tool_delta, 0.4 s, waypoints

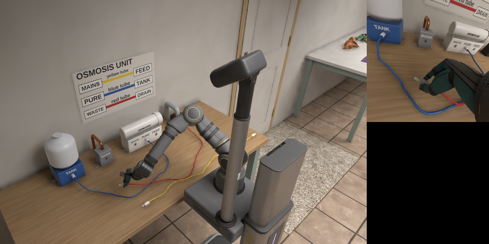R -266 1017 961, -44 88 -16, -19 8 98, 3, tips 13 28 104, 14 49 105, 6 38 53. Base. Camera 1074, 1 56 83, 100 -2 0

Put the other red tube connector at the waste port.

R469581466490504538497t502511496i501489496m500500500 B500500500
